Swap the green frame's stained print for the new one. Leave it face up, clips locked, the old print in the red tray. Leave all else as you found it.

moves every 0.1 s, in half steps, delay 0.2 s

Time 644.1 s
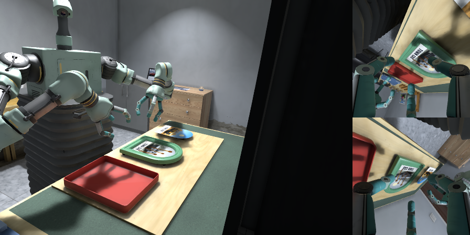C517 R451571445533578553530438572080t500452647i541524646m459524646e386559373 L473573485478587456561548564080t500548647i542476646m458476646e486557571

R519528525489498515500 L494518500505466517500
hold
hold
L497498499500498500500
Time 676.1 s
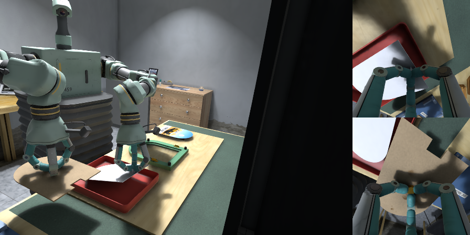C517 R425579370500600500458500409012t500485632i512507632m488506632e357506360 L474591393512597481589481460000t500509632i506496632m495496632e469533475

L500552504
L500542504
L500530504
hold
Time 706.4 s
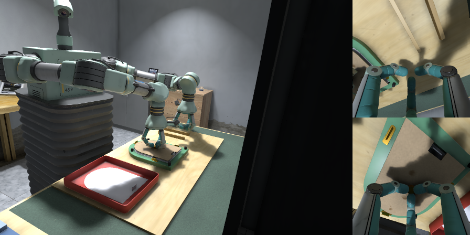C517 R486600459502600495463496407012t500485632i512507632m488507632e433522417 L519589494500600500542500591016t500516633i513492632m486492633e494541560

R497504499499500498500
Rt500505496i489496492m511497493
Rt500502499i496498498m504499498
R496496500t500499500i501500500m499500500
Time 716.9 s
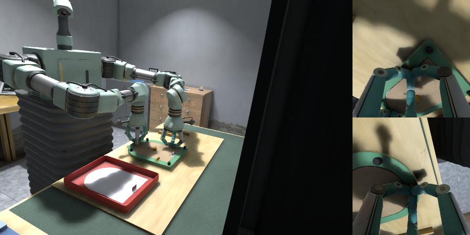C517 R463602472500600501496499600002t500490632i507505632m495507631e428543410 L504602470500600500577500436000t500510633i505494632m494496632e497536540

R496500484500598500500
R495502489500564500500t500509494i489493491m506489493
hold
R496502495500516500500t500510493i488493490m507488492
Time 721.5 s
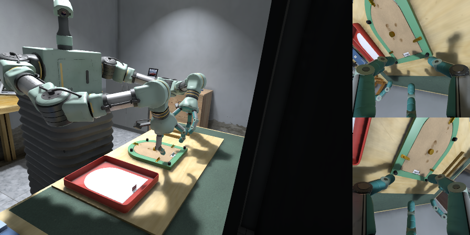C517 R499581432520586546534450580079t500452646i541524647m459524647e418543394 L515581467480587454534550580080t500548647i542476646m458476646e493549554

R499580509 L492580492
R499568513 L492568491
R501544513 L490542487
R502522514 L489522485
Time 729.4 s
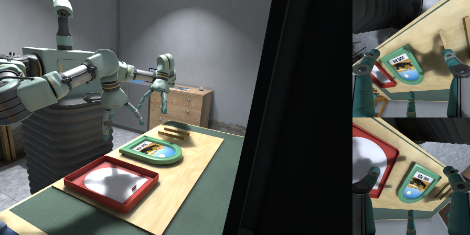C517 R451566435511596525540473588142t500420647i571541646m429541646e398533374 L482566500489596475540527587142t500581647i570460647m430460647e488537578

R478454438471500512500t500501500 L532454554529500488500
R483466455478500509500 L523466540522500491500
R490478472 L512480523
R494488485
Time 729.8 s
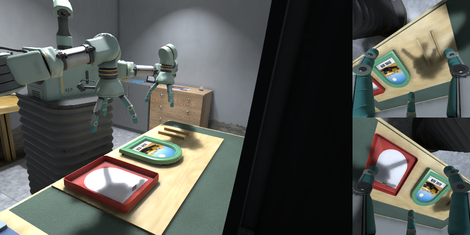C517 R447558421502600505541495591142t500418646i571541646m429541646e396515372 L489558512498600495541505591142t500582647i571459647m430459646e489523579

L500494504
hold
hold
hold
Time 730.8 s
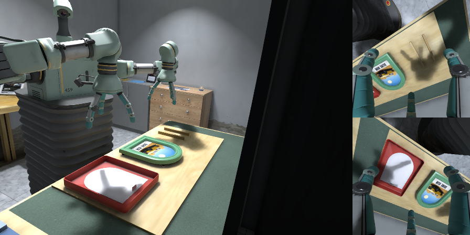C517 R447556419500600501541500591142t500418646i571541646m429541646e396513373 L491556514499600500541501591142t500582647i571459647m430459646e488521580

done
